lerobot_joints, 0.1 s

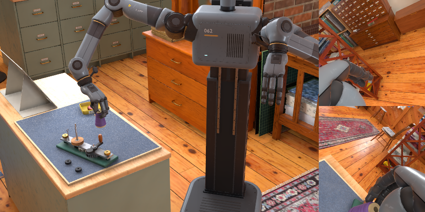R joints 42 113 -90 94 -13 51 63, 410 -487 198, 0 0 -100, 48 88 0, 25, tips 17 25 123, 25 66 124, 6 68 125, -13 42 57. L joints 42 65 -19 130 58 -98 54, 558 215 433, 0 1 -100, -100 1 0, 96, tips 17 13 122, 29 -106 123, 6 -107 125, -18 -107 121. Torso joints 719. Base. Camera 1977 252 1094, -85 -26 -45, -27 96 -3
{"right_j1.pos": 41.8, "right_j2.pos": 112.6, "right_j3.pos": -89.8, "right_j4.pos": 93.9, "right_j5.pos": -13.2, "right_j6.pos": 50.8, "right_j7.pos": 63.4, "right_grip.pos": 26, "right_thumb_x.pos": 16.7, "right_thumb_y.pos": 25.2, "right_thumb_z.pos": 123.3, "right_index_x.pos": 25.3, "right_index_y.pos": 66.4, "right_index_z.pos": 124.3, "right_middle_x.pos": 5.6, "right_middle_y.pos": 67.6, "right_middle_z.pos": 124.6, "right_ring_x.pos": -13.5, "right_ring_y.pos": 41.9, "right_ring_z.pos": 56.7, "left_j1.pos": 42.2, "left_j2.pos": 64.6, "left_j3.pos": -18.6, "left_j4.pos": 129.5, "left_j5.pos": 58.5, "left_j6.pos": -97.8, "left_j7.pos": 53.8, "left_grip.pos": 100, "left_thumb_x.pos": 16.9, "left_thumb_y.pos": 12.7, "left_thumb_z.pos": 121.9, "left_index_x.pos": 29.1, "left_index_y.pos": -106.0, "left_index_z.pos": 123.5, "left_middle_x.pos": 5.6, "left_middle_y.pos": -106.9, "left_middle_z.pos": 124.6, "left_ring_x.pos": -18.0, "left_ring_y.pos": -107.0, "left_ring_z.pos": 121.0, "t1.pos": 718.8, "forward.pos": 0.0, "left.pos": 0.0, "turn_left.pos": 0.0}

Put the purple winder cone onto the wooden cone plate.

{"right_j1.pos": 41.5, "right_j2.pos": 112.4, "right_j3.pos": -88.9, "right_j4.pos": 86.4, "right_j5.pos": -10.1, "right_j6.pos": 53.9, "right_j7.pos": 67.0, "right_grip.pos": 11, "right_thumb_x.pos": 18.7, "right_thumb_y.pos": 37.2, "right_thumb_z.pos": 120.3, "right_index_x.pos": 24.3, "right_index_y.pos": 60.0, "right_index_z.pos": 122.6, "right_middle_x.pos": 5.6, "right_middle_y.pos": 60.9, "right_middle_z.pos": 122.5, "right_ring_x.pos": -13.5, "right_ring_y.pos": 42.9, "right_ring_z.pos": 56.7, "left_j1.pos": 42.3, "left_j2.pos": 64.6, "left_j3.pos": -18.6, "left_j4.pos": 129.5, "left_j5.pos": 58.4, "left_j6.pos": -97.8, "left_j7.pos": 53.8, "left_grip.pos": 100, "left_thumb_x.pos": 16.9, "left_thumb_y.pos": 12.7, "left_thumb_z.pos": 122.0, "left_index_x.pos": 29.1, "left_index_y.pos": -106.0, "left_index_z.pos": 123.5, "left_middle_x.pos": 5.6, "left_middle_y.pos": -106.9, "left_middle_z.pos": 124.6, "left_ring_x.pos": -18.0, "left_ring_y.pos": -107.0, "left_ring_z.pos": 121.0, "t1.pos": 718.8, "forward.pos": 0.0, "left.pos": 0.0, "turn_left.pos": 0.0}
